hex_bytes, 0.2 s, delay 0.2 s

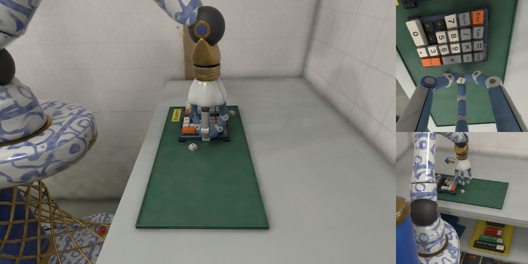R 14 323 496, 0 100 -1, 78 0 -62, 15, tips 0 -15 146, 13 7 146, -14 8 146. Base. Camera 372, -2 54 84, 100 3 0

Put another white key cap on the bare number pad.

86B7797E27FE8004F8FFF800800800800800800800800800800800800
